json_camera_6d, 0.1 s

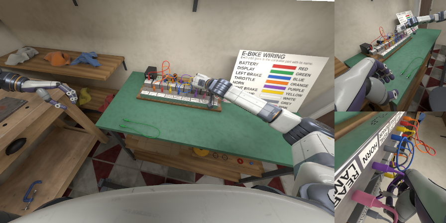R 204 -184 711, 30 -34 89, -94 -27 21, 1, tips 18 34 107, 21 56 109, 7 45 62, -10 43 55, -22 42 50. L -426 -33 480, 46 75 47, -73 62 -29, 24, tips 15 -28 124, 21 -66 125, 4 -66 125, -12 -67 122, -27 -69 109. Base. Camera 539, 0 -61 -79
{"right": {"position": [0.204, -0.184, 0.711], "rotation": [-0.169, 0.903, 0.395, -0.939, -0.269, 0.213], "gripper": 0.001, "thumb": [0.018, 0.034, 0.107], "index": [0.021, 0.056, 0.109], "middle": [0.007, 0.045, 0.062], "ring": [-0.010, 0.043, 0.055], "little": [-0.022, 0.042, 0.050]}, "left": {"position": [-0.426, -0.033, 0.480], "rotation": [0.513, 0.207, -0.833, -0.726, 0.622, -0.292], "gripper": 0.024, "thumb": [0.015, -0.028, 0.124], "index": [0.021, -0.066, 0.125], "middle": [0.004, -0.066, 0.125], "ring": [-0.012, -0.067, 0.122], "little": [-0.027, -0.069, 0.109]}, "base": [0.000, 0.000, 0.000]}

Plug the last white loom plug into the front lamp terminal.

{"right": {"position": [0.201, -0.188, 0.719], "rotation": [-0.168, 0.903, 0.396, -0.939, -0.269, 0.214], "gripper": 0.000, "thumb": [0.019, 0.044, 0.102], "index": [0.021, 0.046, 0.103], "middle": [0.007, 0.045, 0.062], "ring": [-0.010, 0.044, 0.056], "little": [-0.022, 0.042, 0.050]}, "left": {"position": [-0.427, -0.033, 0.480], "rotation": [0.513, 0.207, -0.833, -0.726, 0.622, -0.292], "gripper": 0.023, "thumb": [0.015, -0.028, 0.124], "index": [0.021, -0.066, 0.125], "middle": [0.004, -0.066, 0.125], "ring": [-0.012, -0.067, 0.122], "little": [-0.027, -0.069, 0.109]}, "base": [0.000, 0.000, 0.000]}
